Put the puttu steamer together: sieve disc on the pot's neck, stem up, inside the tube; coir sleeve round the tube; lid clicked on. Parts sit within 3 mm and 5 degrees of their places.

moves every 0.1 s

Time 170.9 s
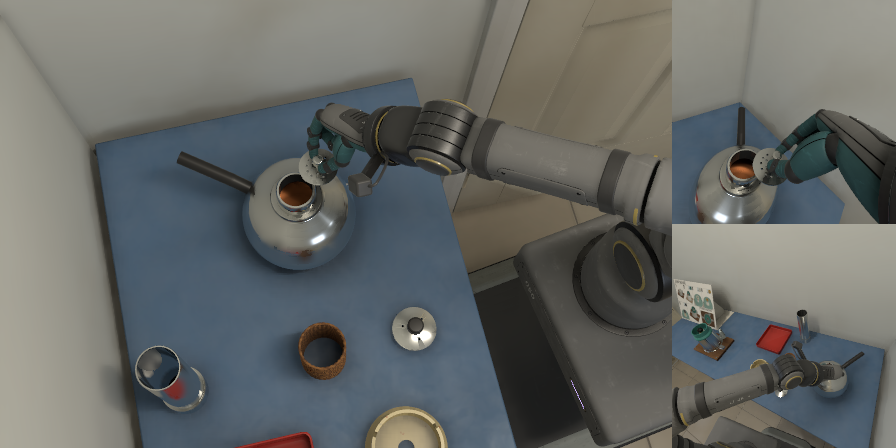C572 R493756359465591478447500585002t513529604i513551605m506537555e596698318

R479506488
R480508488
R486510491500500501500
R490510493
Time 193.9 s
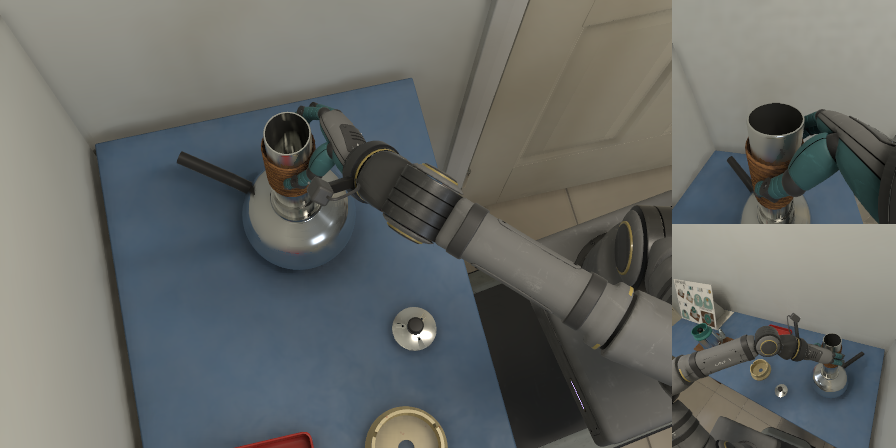C572 R486743354433574501502501600054t513504605i518571605m503571605e587714289

R501536500i499492500m501496500
R500525500
R500514501
hold
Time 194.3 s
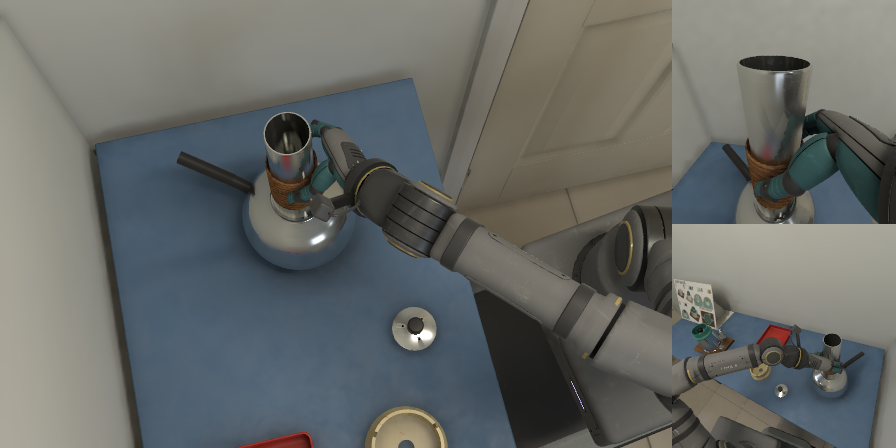C572 R486752354433574501502500600055t513504605i518571605m504571605e586715287

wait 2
Rt500509500i499494500m500497500
Rt500503500i500498500m500499500
Rt500499500i500501500m500501500
Rt500499500i500501500m500502500
Rt500498500i500502500m500502500
Rt500498500i500503500m500503500
Rt500495500i500507500m500507500
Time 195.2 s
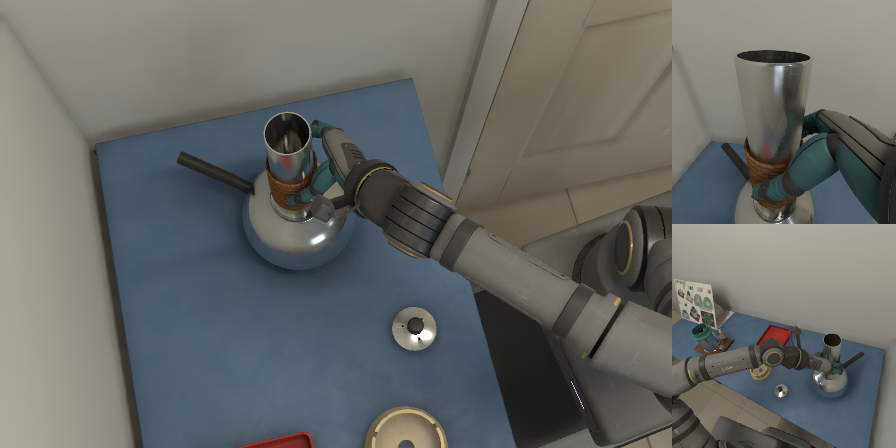C572 R486753354433575501502501600061t514500605i518574605m504574605e586715287

Rt499496500i500507500m500507500
Rt499499500
hold
R502500500t500498500i500504500m499504500
R513499500500502500500t500495500i500506500m499506500
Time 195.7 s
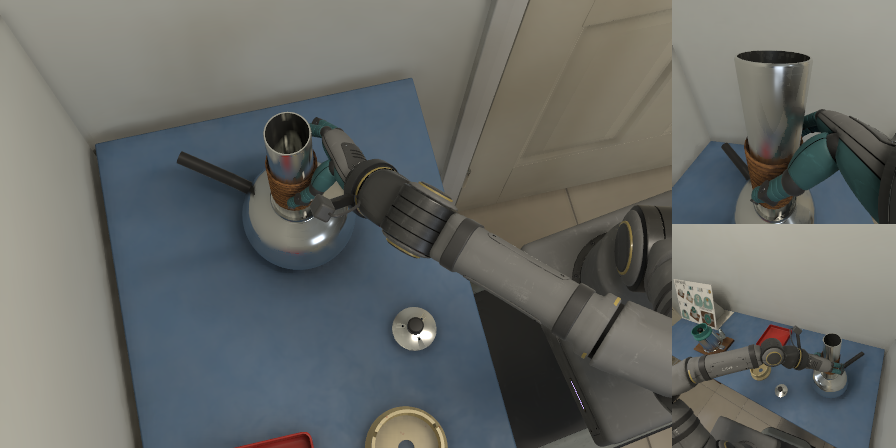C572 R486753354433575501502501600070t513498605i518581605m504581606e586715287

R527497498500504499500
R545498494500507499500
R556502488500509499500t500503500i500497500m500497500
R557514477499511497500t500509500i500491500m500491500
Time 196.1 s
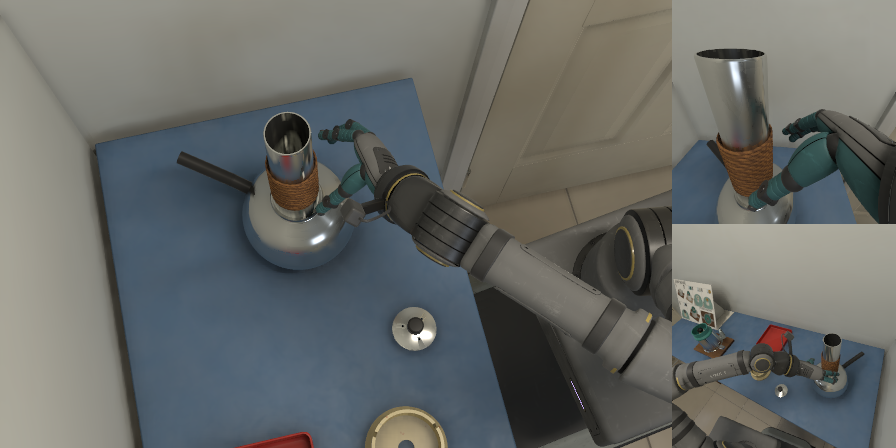C572 R497752353434575505508500600079t513494604i518585606m503585606e595719283

R551526465499512495500t500512500i500489500m500489500e544540473
R540537456498512493500t500511500i500490500m500489500
R532543450498512492500t500511500i500489500m500488500
R526547448498512492500t500512500i500489500m500488500
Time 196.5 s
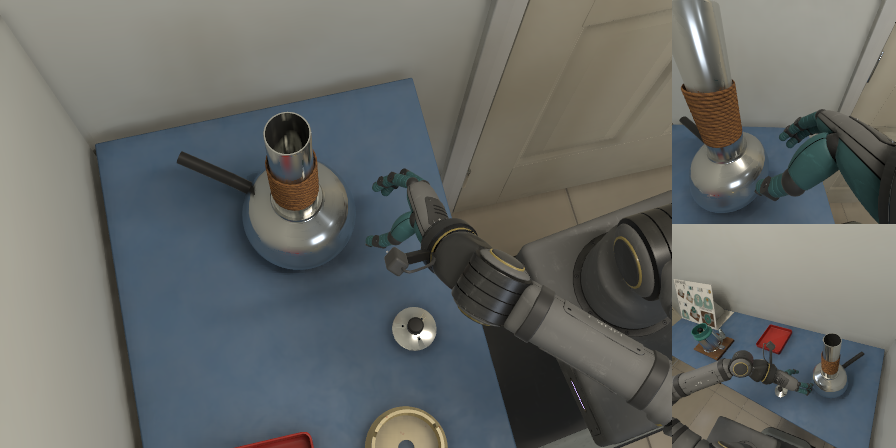C572 R512762341439578511520501598052t513507605i518572606m503572606e607732275

R524549447498512492500t500506500i500494500m500496500
R525550448498513492500t500505499i500499499m500499499
R528550449498513492500t500499500i500497500m500497500
R534548451500512498500t500499500i500499500m500499500
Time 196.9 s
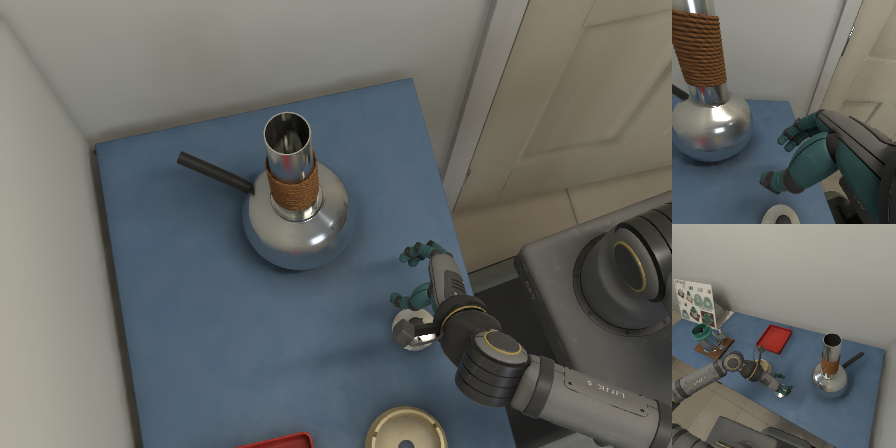C572 R520777324447583518533501594039t513514604i518566605m503566605e614743271

R540544456503511504500t500503500i500496500m500498500
R539535466504509508500t500502500i500498500m500498500
R534525478504507508500t500503500i500498500
R522515489t500506499i500495499m500497499
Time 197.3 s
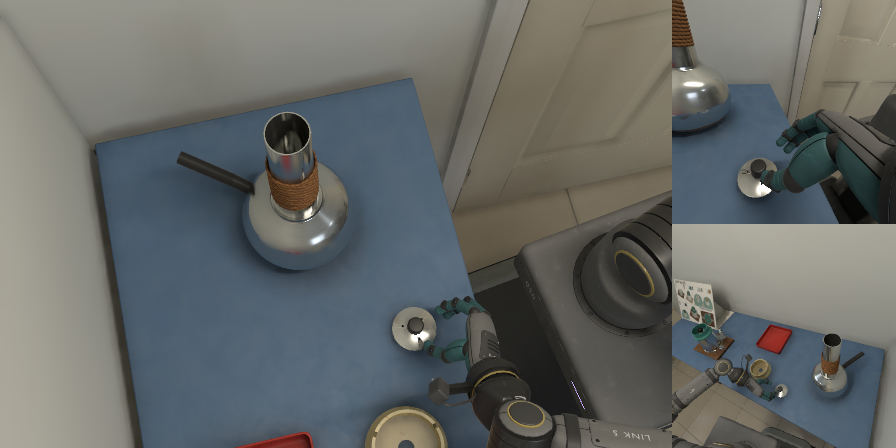C572 R531789313444579526542500591035t513515605i518562605m503563605e627755274

Rt500502500i500498500m500499500
R504503498500501501500t499500500i500501500
Rt500498500
hold
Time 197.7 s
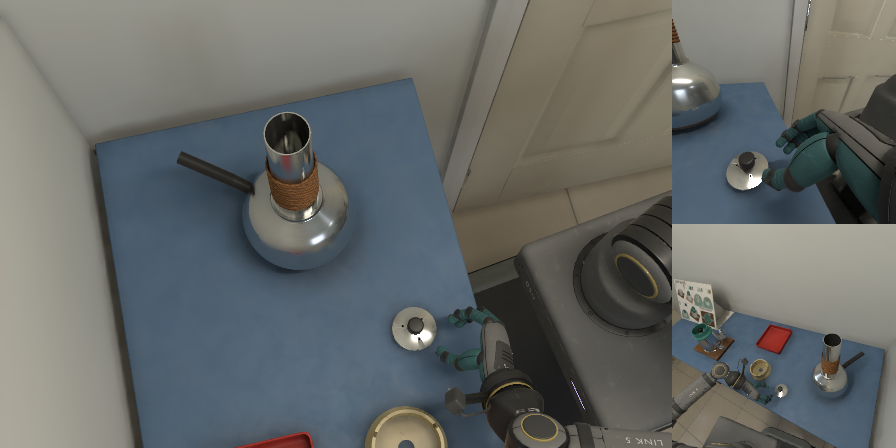C572 R535790311443577528544500590032t513517604i518561605m503562605e630757275

Rt500499500
R498501501
R492505504
R486510508t500502500i500498500m500498500
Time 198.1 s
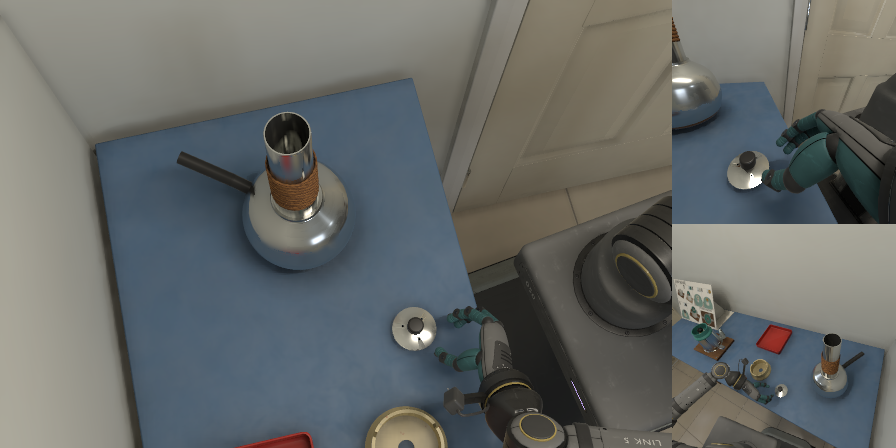C572 R534791312443577528544500590033t513516604i518562605m503562605e629757275

R480514511t500504500i500497500
R477515512t500502500i500498500
R478513511t500503500i500498500m500499500
R482510509t500499500i499500500
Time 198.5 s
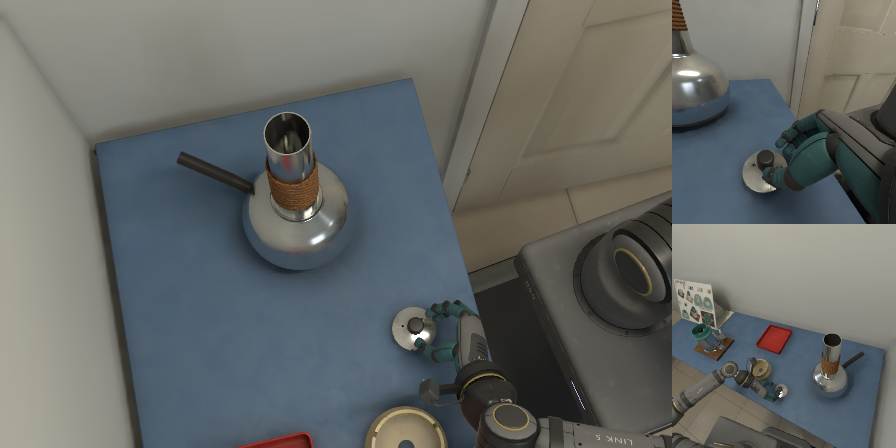C572 R527796315443577528544500590028t513519604i518559605m503560605e623758272

R488506506500499500500i500501500
Rt500499500i500501500
hold
Rt500502500i500497500m500497500
R499500501t500505500i500495500m500495500
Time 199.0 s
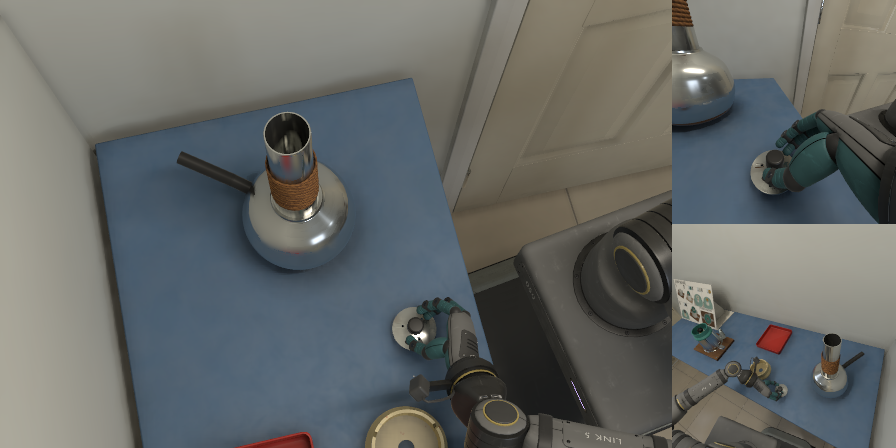C572 R525797316443577528544500590028t513519604i518560605m503559605e620758271

Ri500495500m500495500
R499500501t500504500i500495500m500495500
Rt500504500i500495500m500495500
Rt500501500i500495500m500495500
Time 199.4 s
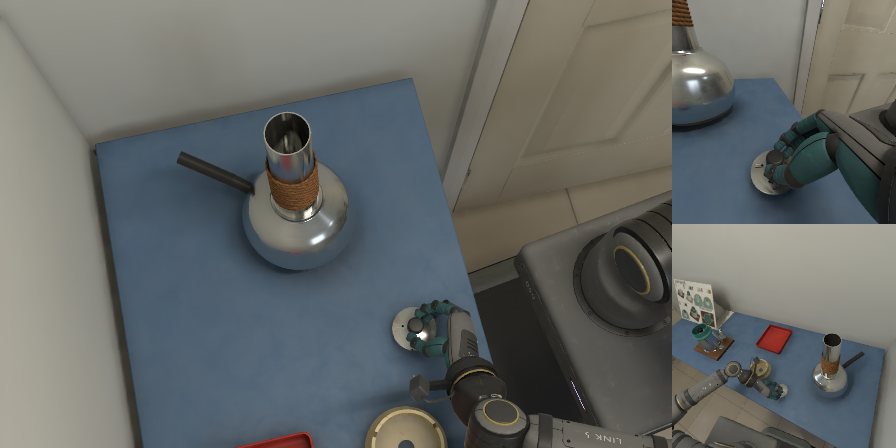C572 R525797316442577528544500590018t513523604i518555606m503553605e620758271

Rt500499500i500500499m500495500
Rt500503499i500497499m500499499
Rt501508498i500496499
Rt501512497i500494498m500499498
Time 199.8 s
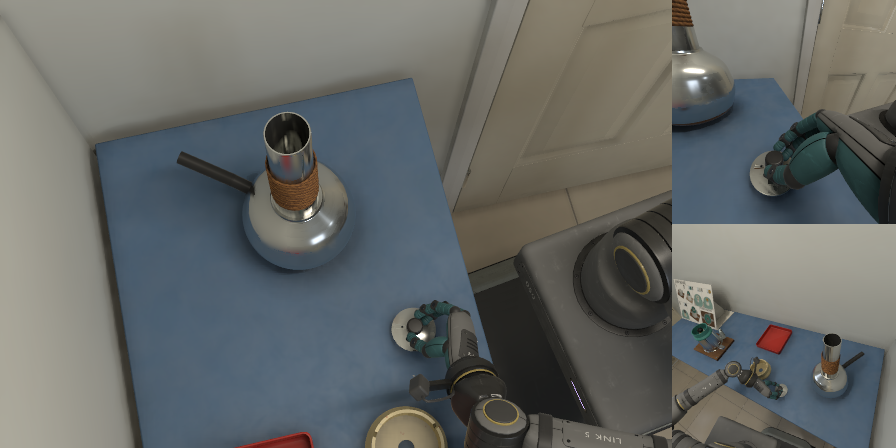C572 R525797316442577528544500590017t513523604i518553605m503551605e620758271

Rt500509498i500495499m500498499
hold
Ri499494499
hold
Rt501508498
